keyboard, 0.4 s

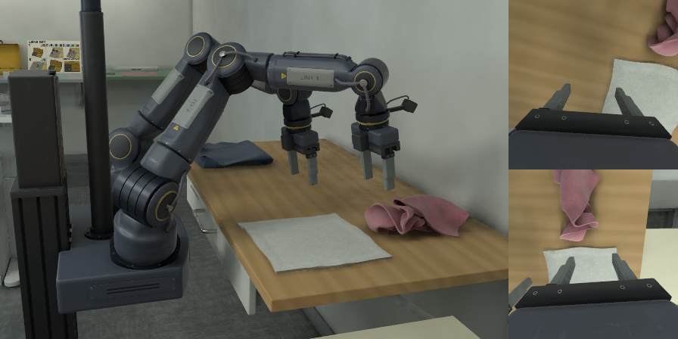R 279 330 1084, 19 98 7, 37 0 -93, 70. L 137 383 1275, 16 98 7, 41 0 -91, 85. Base. Camera 1354, 1 28 96, 100 -3 0

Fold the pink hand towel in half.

R> d58 r4 w32 i1 e2 l3
